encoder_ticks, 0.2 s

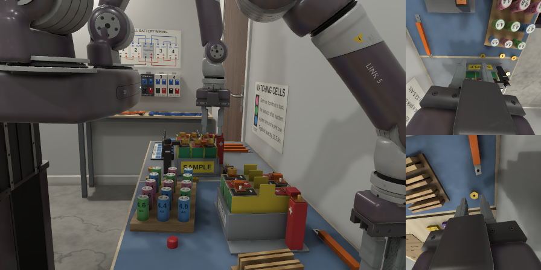R joints 8 70 21 48 0 41 -103, 565 -265 60, -1 0 -100, 100 8 -1, 29. L joints 2 14 44 111 1 11 -100, 341 199 179, 0 0 -100, -99 12 0, 34. Torso joints 829. Base. Camera 263 -639 349, 6 98 -21, 100 -5 3
2144,2850,2286,2592,2045,2520,878,29,2074,2205,2547,3312,2059,2173,906,34,829,0,0,2048

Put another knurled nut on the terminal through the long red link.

2145,2874,2283,2577,2045,2506,878,29,2073,2206,2547,3310,2052,2174,914,34,829,0,0,2048
